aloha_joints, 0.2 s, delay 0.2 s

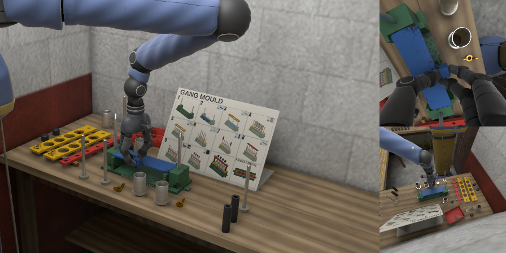R joints 88 44 -121 119 -61 -19 -1, 580 -241 93, 3 0 -100, -95 31 -3, 0, tips 0 -13 175, 15 20 177, -15 -1 174. Torso joints 886. Base. Camera -565 -1238 860, 76 52 -39, 58 -81 6
[1.530, 0.776, -2.111, 2.082, -1.071, -0.329, -0.022, 0.00, 0.000, -0.013, 0.175, 0.015, 0.020, 0.177, -0.015, -0.001, 0.174, 0.886, 0.000, 0.000, 0.000]

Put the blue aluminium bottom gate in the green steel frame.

[1.531, 0.775, -2.107, 2.069, -1.068, -0.324, -0.033, 0.00, 0.000, 0.009, 0.164, 0.015, -0.007, 0.165, -0.015, -0.004, 0.173, 0.886, 0.000, 0.000, 0.000]
